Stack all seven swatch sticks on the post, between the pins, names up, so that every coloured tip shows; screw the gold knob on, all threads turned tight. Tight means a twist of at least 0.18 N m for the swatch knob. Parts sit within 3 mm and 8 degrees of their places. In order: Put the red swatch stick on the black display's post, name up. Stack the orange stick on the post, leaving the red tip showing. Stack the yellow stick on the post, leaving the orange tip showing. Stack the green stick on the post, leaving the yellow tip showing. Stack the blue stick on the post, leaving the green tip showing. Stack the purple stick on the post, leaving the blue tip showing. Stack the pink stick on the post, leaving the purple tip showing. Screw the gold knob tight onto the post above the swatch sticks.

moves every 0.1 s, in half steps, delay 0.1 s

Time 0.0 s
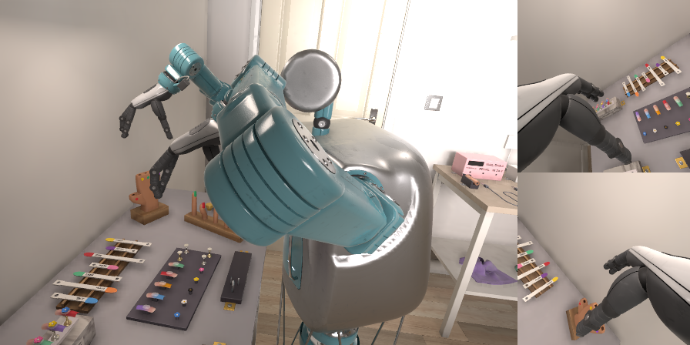C520 R423554464500600500401500489096t515488623i521606624m504606625e469536530 L469558385500600500599500511096t515512623i521394624m504394625e500523316

hold
R502494499 L500494500
R502480499e493504492 L502482499e491500503
R504462501e491498486 L504464501e487492506
R503450501501500502500e494488483 L504452501501500502500e490484508
R503444501e496478480 L503444501e492478509
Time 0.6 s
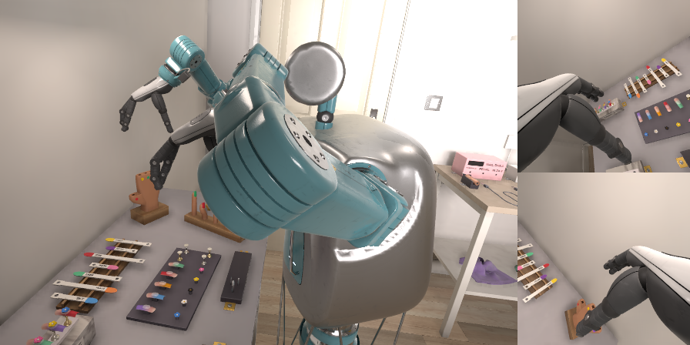C520 R424548464500600500401500489096t515488623i521606624m504606625e468536528 L470552385500600500599500511096t515512623i521394624m504394625e499522317

R499452498e499476484 L500450500e496474508
R497458499e502474487 L498458501e500472506
R498456501e504472488 L498458501e500472506
R500456500e504472486 L500456500e500472506
R499458498e501474485 L497456499e500474506
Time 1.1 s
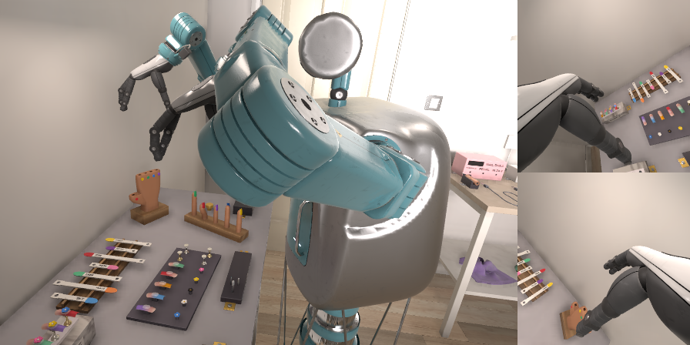C520 R424535464499600500401499489096t515488623i521606624m504606625e469529524 L470539385500600500599500511096t515512623i521394624m504394625e498515318

R497466499e501480485 L497464499e498482507
R496480499499500498500e500490487 L497478499499500498500e493490504
R496494501e499504490 L498494501e493502504
Re497508492 L498500501e495506504
hold
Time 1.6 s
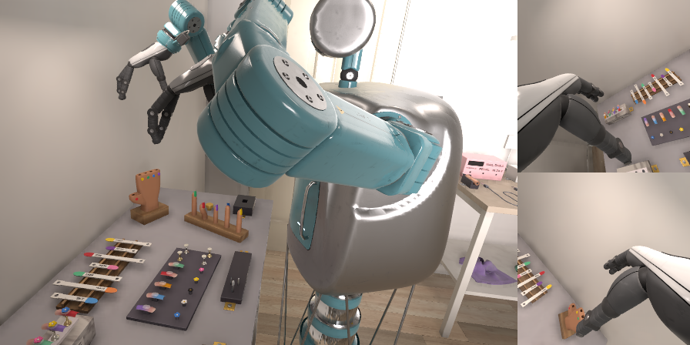C520 R423530464500600500401500489096t515488623i521606624m504606625e469526520 L469533385501600500599500511096t515512623i521394624m504394625e497512320

hold
hold
B499500501
B497499508
B493498518
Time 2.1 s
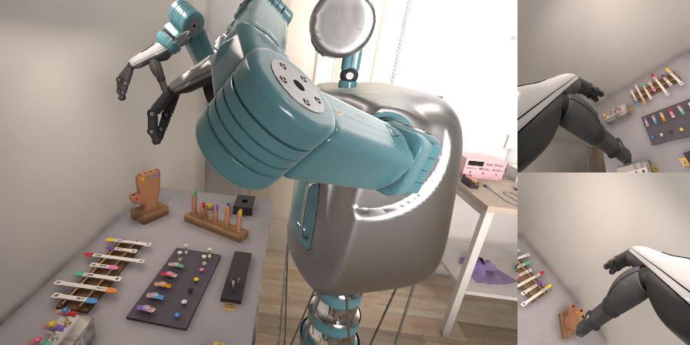C520 R423529463500600500401500488096t515488623i521606624m504606625e468526519 L470533385500600500599500512096t515512623i521394624m504394625e498512320

B488496530
B484495541
B480493551
B477492559
B475491566
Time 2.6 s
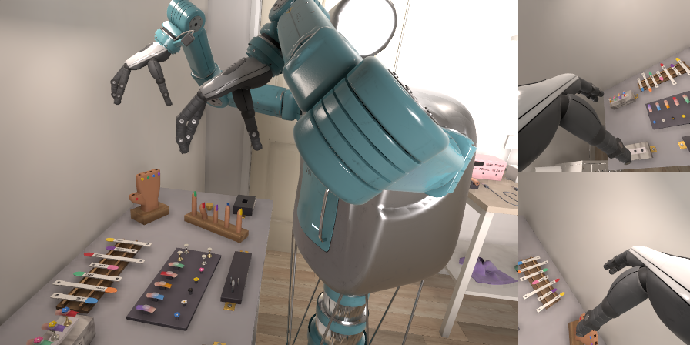C520 R427529447500600500403500474096t515488623i521606624m504606625e465526511 L485533376500600500596500526096t515512623i521394624m504394625e518512316

B473490571
L500500500 B471490575
B470489577
B470489577
B471489575
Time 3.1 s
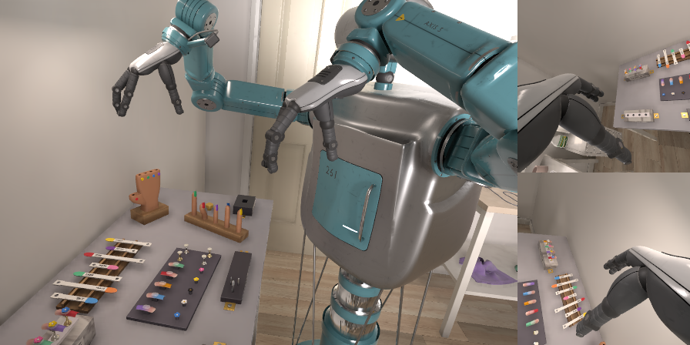C520 R445529414500600500416500446096t515488623i521606624m504606625e460526485 L521533365500600500584500555096t515512623i521394624m504394625e575512319

B473490571
B475491566
B477492560
B480493552
B483495543
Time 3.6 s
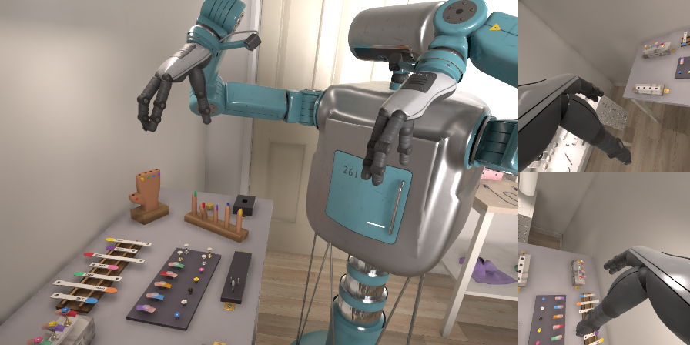C520 R465529394500600500432500427096t515488623i521606624m504606625e463526466 L551533364500600500568500573096t515512623i521394624m504394625e614512333

B487496532
B492497521
B497499509
hold
hold
